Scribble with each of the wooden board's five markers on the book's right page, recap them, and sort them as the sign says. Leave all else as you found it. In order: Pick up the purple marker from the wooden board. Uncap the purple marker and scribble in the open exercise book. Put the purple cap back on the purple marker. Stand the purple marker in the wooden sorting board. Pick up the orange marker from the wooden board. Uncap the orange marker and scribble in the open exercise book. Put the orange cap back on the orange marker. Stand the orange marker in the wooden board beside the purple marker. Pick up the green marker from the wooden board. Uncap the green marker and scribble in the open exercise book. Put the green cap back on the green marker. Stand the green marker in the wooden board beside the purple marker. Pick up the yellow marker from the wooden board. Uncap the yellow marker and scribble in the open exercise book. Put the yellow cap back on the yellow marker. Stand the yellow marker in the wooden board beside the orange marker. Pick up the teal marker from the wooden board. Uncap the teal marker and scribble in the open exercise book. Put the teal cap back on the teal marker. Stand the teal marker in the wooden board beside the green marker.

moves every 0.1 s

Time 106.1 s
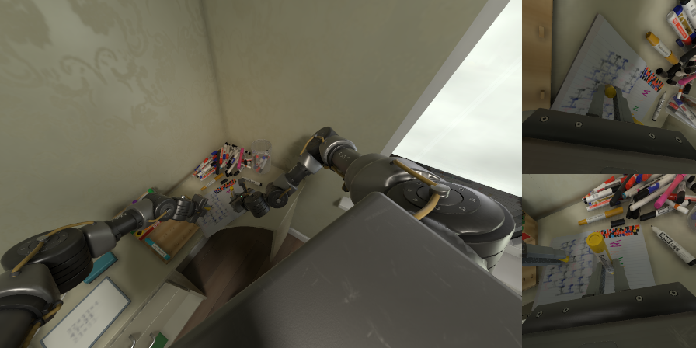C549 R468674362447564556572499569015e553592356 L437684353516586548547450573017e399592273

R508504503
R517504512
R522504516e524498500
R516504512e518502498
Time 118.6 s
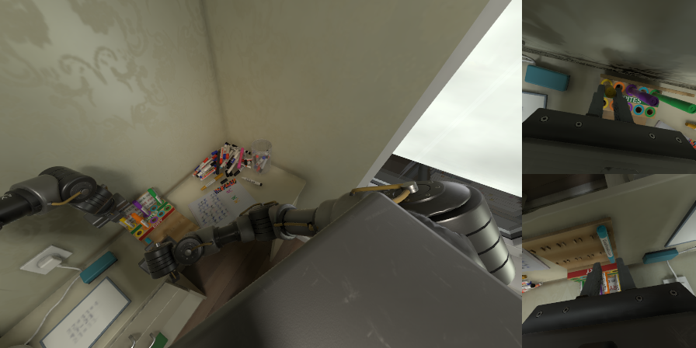C550 R403671302446576535445499416027e506625309 L364657327472594519555500584017e374561263

R495507503e495496501 L500500500500500500506
R489515507
R483523512
R481528512
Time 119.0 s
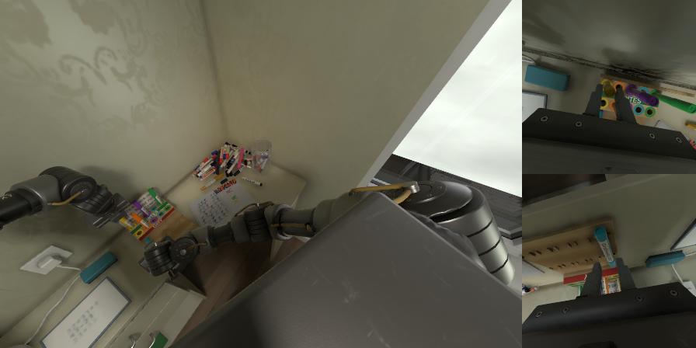C550 R398677305446576535445499416027e502623308 L363657327472594519555500584023e374561263

R484524510
R489517506 L501497499
R494511504 L502493499
R497506502500500500473 L504485498e498487500
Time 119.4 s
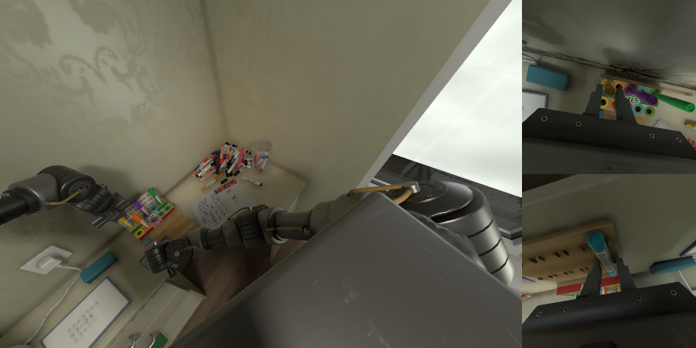C550 R394684308446576535445499416027e497621304 L364656327471594519555500584023e374560263

L506478496
L506475496
L505480497
L503488498
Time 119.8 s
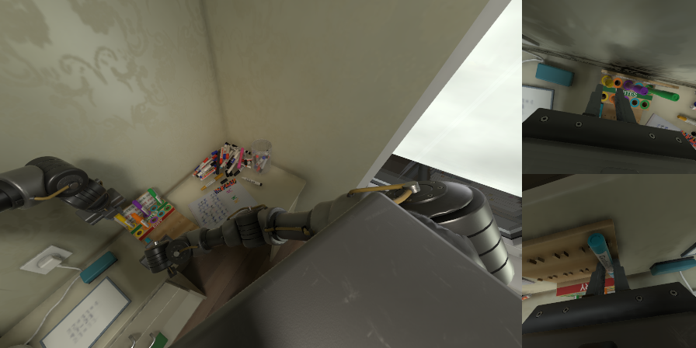C550 R393684308446576535445499416015e497621303 L366647326471594519555500584023e372553261

L502495499
hold
hold
hold
R501493499 L503499502502500499511
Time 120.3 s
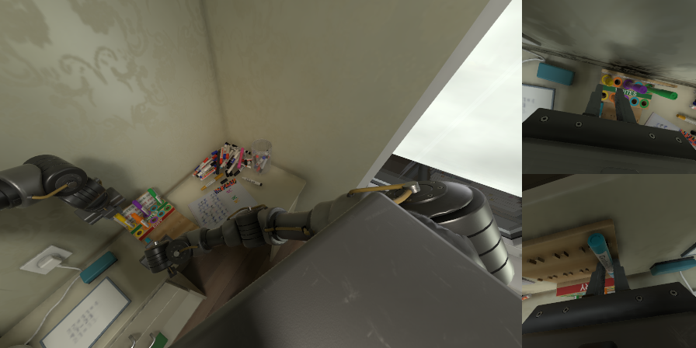C550 R394684308446576535445499416015e497621303 L366647326472594519555500584023e372552261

R503485499 L507499504504500497500
R509474505502497501500 L514498508508500493500
R516467513505493502500 L521497512512499490500
R522466525509488503500e532496544 L525495514515499489500
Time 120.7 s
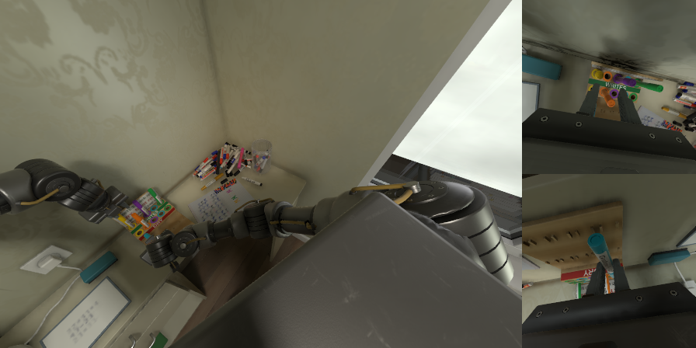C550 R398674310443574535450502413015e502622310 L372646329480593530553485583034e369553258

R526471532511485504500e537491550 L528494516516499488500
R528477538512483504500e540486552 L528494516516500487500
R528480538512483504500 L528494517516500486500
R527479539513483504500 L528494516516500486500
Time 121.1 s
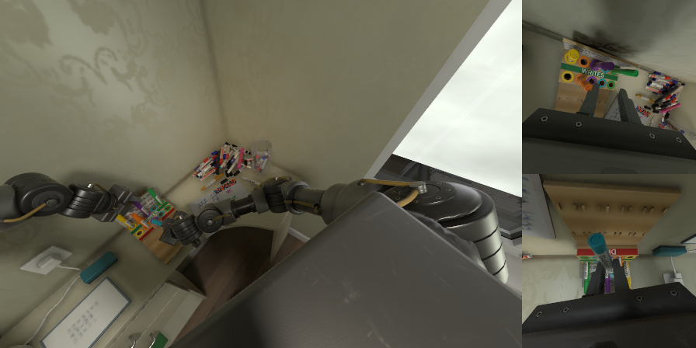C550 R408665324432565532469515406015e517617328 L383644336496587549548459578034e364558250

R527480538513482504500 L528493516515500485500
R528480538513482504500 L529493515514501485500
R528480538512483504500e542474536 L529493515513501484500
R528480537512483505500e540473531 L530492515513502484500e497518489
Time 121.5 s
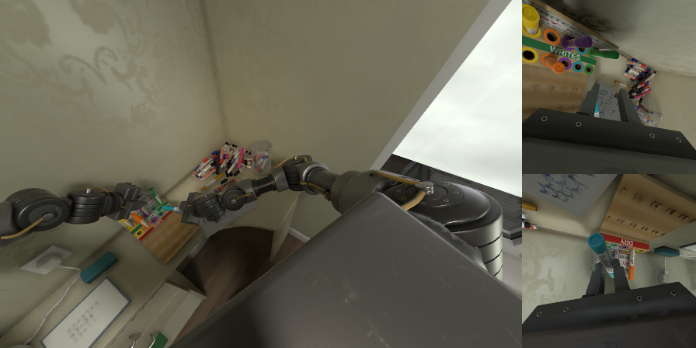C550 R419657339422556526490530405015e533608343 L394641342513576563538437568034e361565244

R528480538513483504500e541472528 L529492515512503483500
R528480537513483504500e540472523 L529492514511504482500
R528480536512483504500 L529493513509504482500
R528480537512482504500 L529491513509505482500
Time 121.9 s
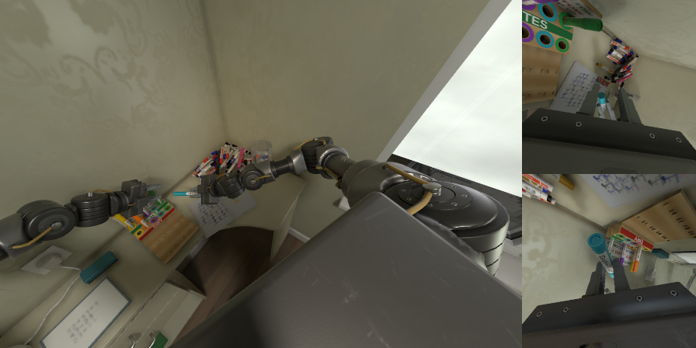C550 R430649353414549515510546412015e548597353 L405638347532562572524421557034e361572242

R528481537512483504500 L529492513509505482500
R528481536512483504500 L529492514508506481500
R526482532511484504500 L529493514508505482500
R520486525509488503500 L532494516507505484500
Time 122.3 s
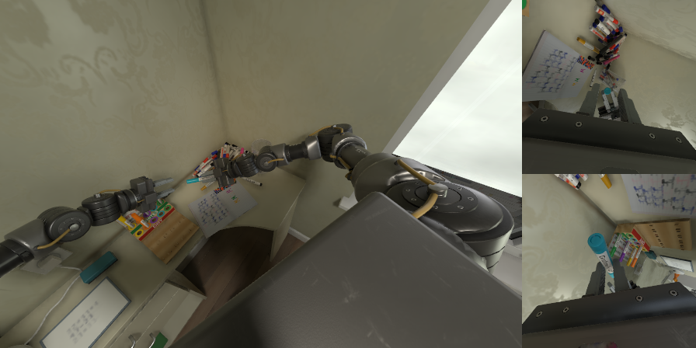C550 R440642366410542503525560424015e560588357 L416635352550544574507412547034e365581243

R513491516506492502500 L534498517506504486500
R506496507503496501500 L529500516504503491500
R502498503 L521503511
L510501506
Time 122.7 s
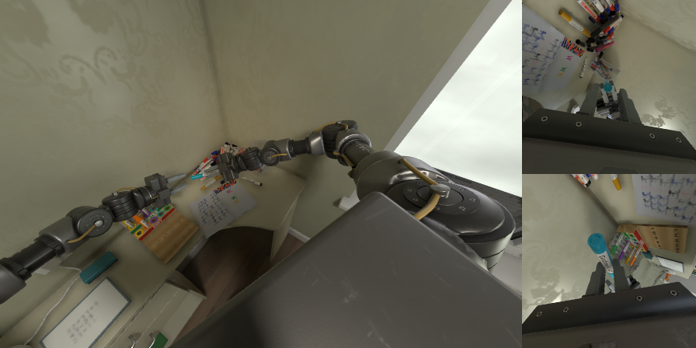C550 R443640369409541500529563428015e563586358 L427635358557535574500410543034e371588248

hold
hold
L500500500
hold
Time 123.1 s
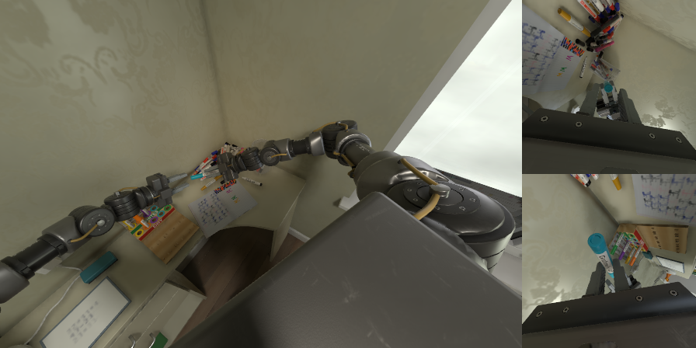C550 R443640369409541500528563428015e563586358 L427635358557535574500410543034e372589249

hold
L503501502
L508502505
L515505510500500499500
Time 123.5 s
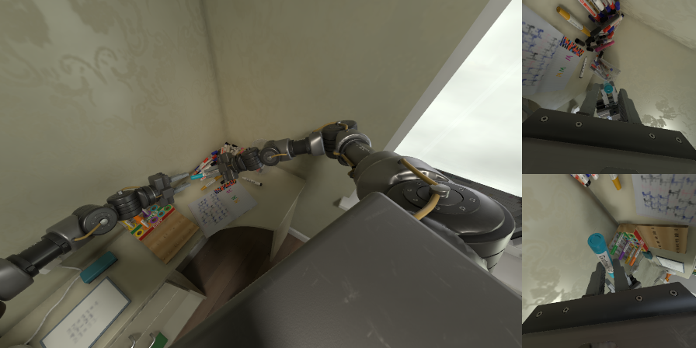C550 R443640369409541500528563428015e563586358 L429636360557535574500410543034e373589250

L520506513
L518506512e513502515
L514503508e509500511
L506501504
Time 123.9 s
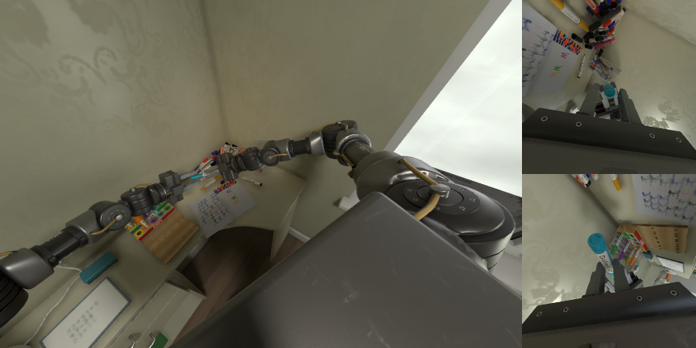C550 R443640369409541500528563428015e563586358 L435638363557535574499410543034e377590254

hold
hold
L500500500500500500466
hold
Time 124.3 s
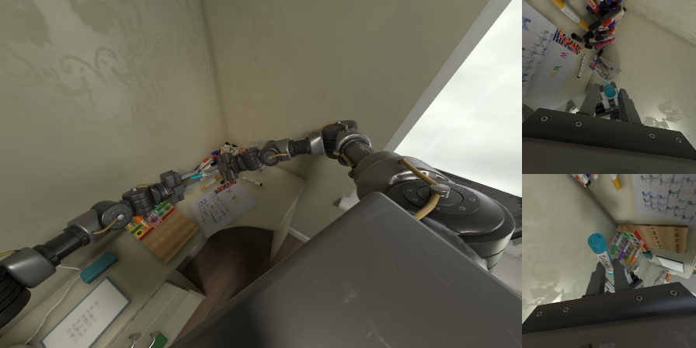C550 R443640369409541500528563428015e563586358 L435638364557535574499410543030e378591255

hold
hold
hold
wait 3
R504501502
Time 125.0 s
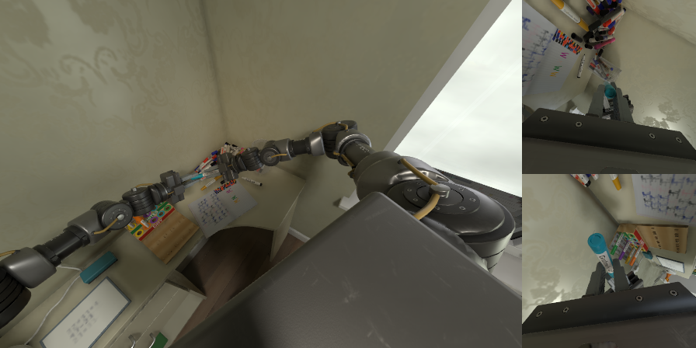C550 R443640369409541500528563428015e563586358 L435638364557534574499410543017e378591255

R509502505e505497501
R517505511e510496500
R524508516e515496499
R533512521504499498500
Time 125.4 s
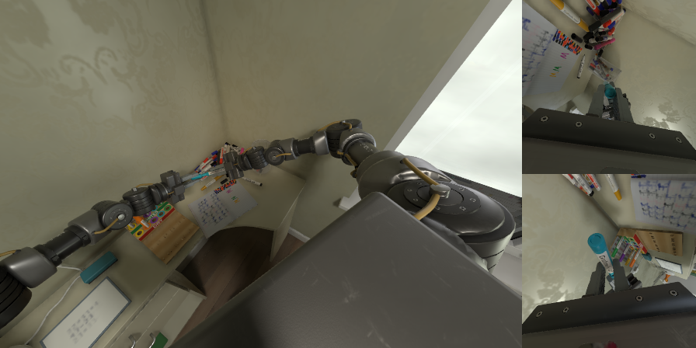C550 R449643373409541500529563428015e566585358 L435638364557535574499410543017e378591255

R529511514507497497500
R523511507512495494500
R514511500515493492500
R508511495518492491500 L500502499499500501500
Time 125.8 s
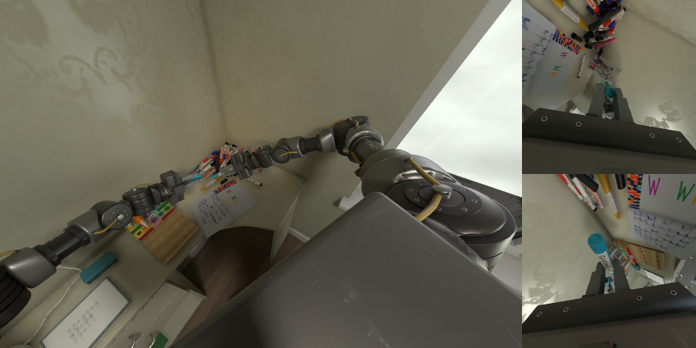C550 R457647376412548501539571441015e571582358 L435638364557535574499410543017e378591255

R506510494518492491500 L500506498498500502500
R508510494518492490500 L501512496496500505500
R508509495517492491500 L502517495495500508500
R508510495517492491500 L502520495494500510500
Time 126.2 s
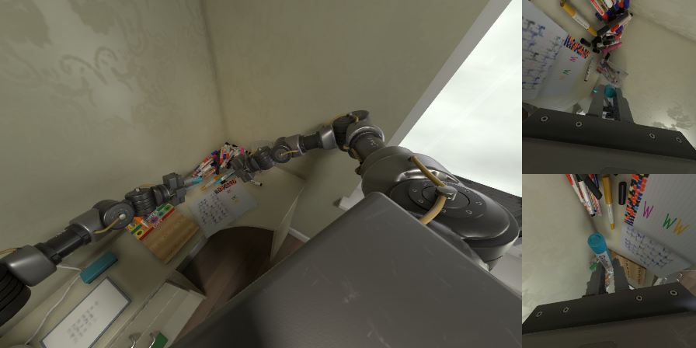C550 R460651374419558505553577464015e570579359 L436643362554543572506412547017e378590256

R507509494518492491500e495491504 L502522494493500510500
R507509494518492491500 L501523494493500511500
R508509495518492491500 L500523493493500511500
R508510495517492491500 L501523493493500511500
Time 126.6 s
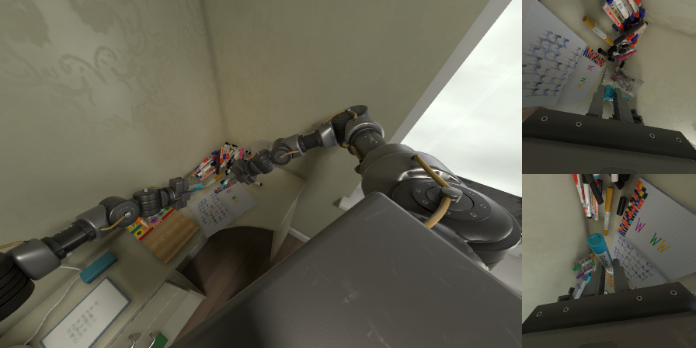C550 R463654372426566511565575490015e569576360 L436652360547556568518418555017e380588259

R508509495517492491500 L502523494493500511500
R507509495517492491500 L501523494493500511500
R508509496518492491500 L500522494493500511500
R508509495518492491500 L501522493493500511500
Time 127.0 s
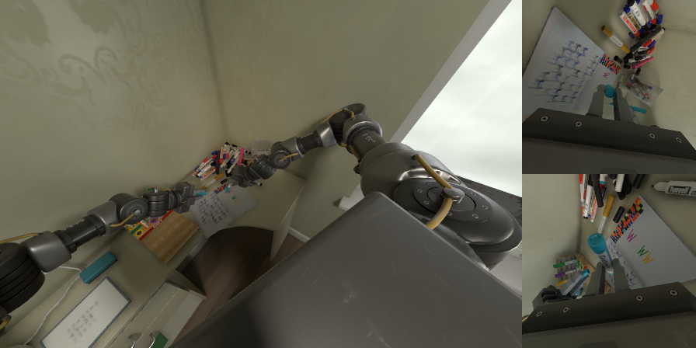C550 R466658370432571520573566514015e567575361 L436660358538568562529427562017e383587263

R508508495518492491500 L501522493493500511500
R508508495518492491500e492500501 L501523493492500511500
R507508496518492491500e492500501 L500522493492500511500
R507509496518492491500e492501501 L501522493493500511500
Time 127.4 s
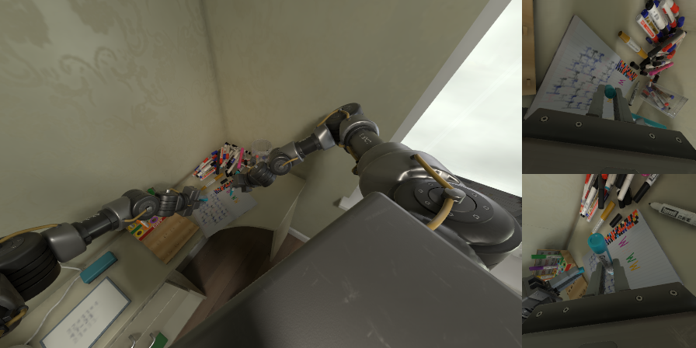C550 R469661368438573530578551537015e565575361 L437669355528579555539439569017e389586268

R507508496517492491500 L501523493493500511500
R508508496517493491500 L500524493494499510500
R507507496518493492500 L500524494494500508500
R507508495518492491500 L500523496496500505500e517506508
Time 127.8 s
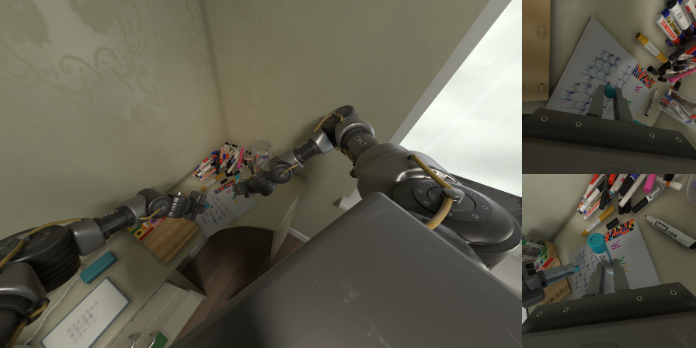C550 R472664366443571541578531554015e562577361 L437678353517586548546450573017e395588272

R507507495518492491500 L500520498498500503500
R507508496518492491500e498516495 L500514499
R507510495517492492500e500521493 L500509499
R506515496514494493500e500525491 L500504500
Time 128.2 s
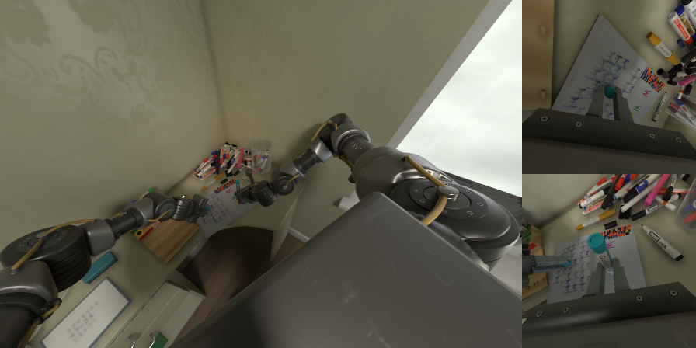C550 R474668365447567551574508567015e561582359 L437684352516587547547451574017e399590273

R504522497511495495500e498527489 L501503500
R502521499e498522491
R499513499e497513495
R494505494
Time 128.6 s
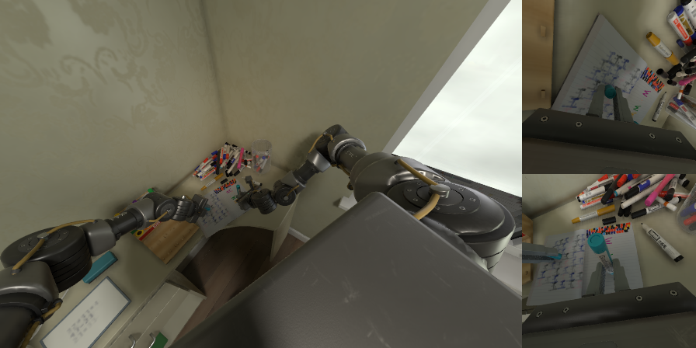C549 R475674365447565555572500569015e560590357 L436684353515586548547451574017e399590273

R489504486
R484504479
R484504479498499500500
R495504491
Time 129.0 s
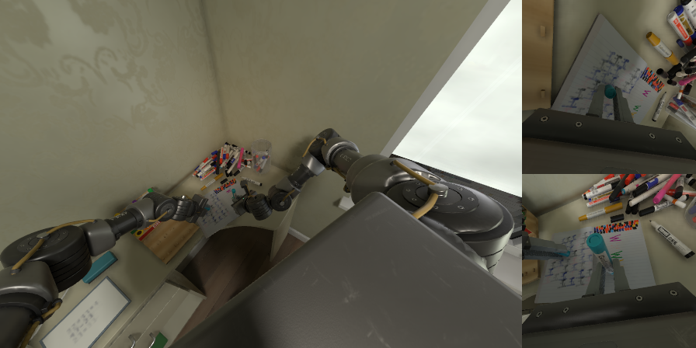C549 R470674359448565556572499569015e555593356 L437683353516586548547451574017e399590274

R508504503
R518504512
R521504514e521496500
R510504505e513505496
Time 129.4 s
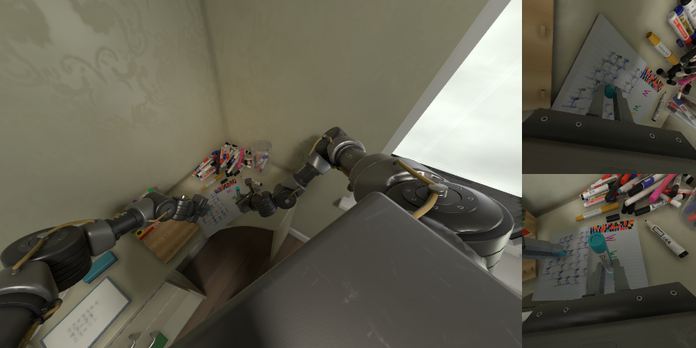C549 R475674362446564554572501570015e560592356 L437684353516586548546451573017e399590274

R497504493e500511494
R488504483
R485504479
R495504490
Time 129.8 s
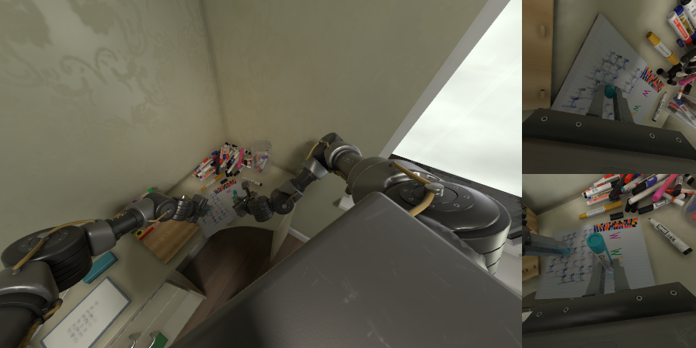C549 R472674357448564556572499569015e558596354 L437684353516586548547451574017e399590274

R508504503
R518504512
R522504516
R516504512
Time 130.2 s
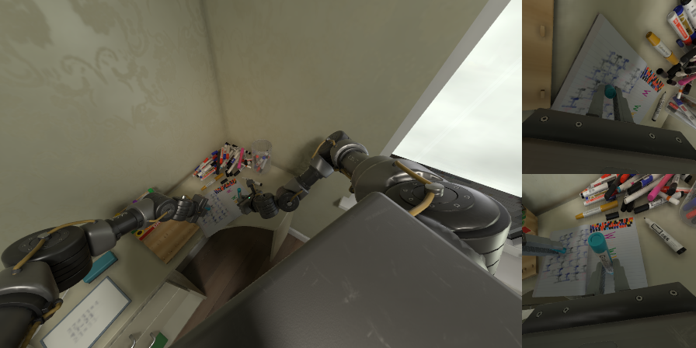C549 R477674361446564554572501570015e563594355 L437684353516586548547451573017e399591274

hold
hold
hold
R502494502 L500494500
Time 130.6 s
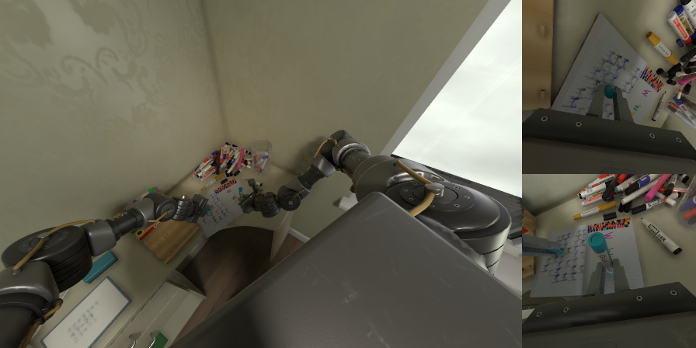C549 R478674361446565554572501570015e565594355 L437684353516586548546451573017e400591274

R502485503498501499500 L500483501500500499500
R497478504492504503500 L500468505504500493500
R494481503486506507500 L500460507508500488500
R491486504483508509500e507483506 L498458509510500483500
